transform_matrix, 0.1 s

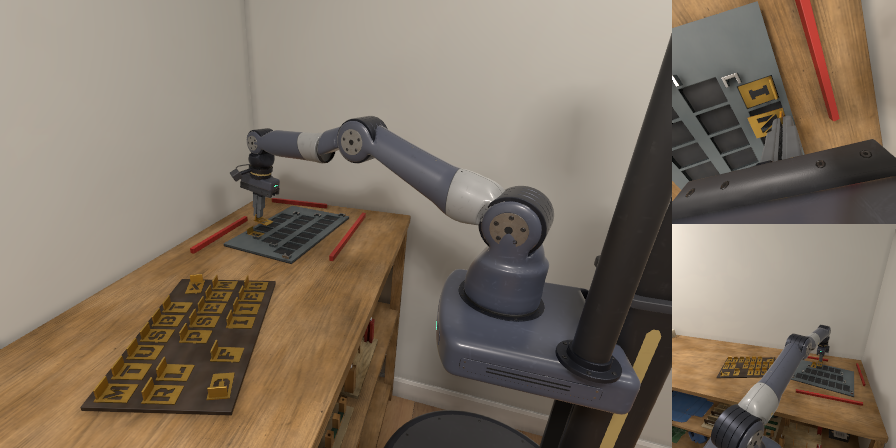R 744 -212 58, 15 -2 -99, 98 -14 15, 2. Base. Camera 183 720 468, 29 -88 -39, -95 -32 1
matrix: 0.143 0.978 0.149 0.744 0.990 -0.142 -0.019 -0.212 0.003 0.150 -0.989 0.058; gripper: 0.002
base: 0.000 0.000 0.000

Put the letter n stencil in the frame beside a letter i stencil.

matrix: 0.143 0.979 0.148 0.744 0.990 -0.142 -0.019 -0.211 0.003 0.149 -0.989 0.045; gripper: 0.000
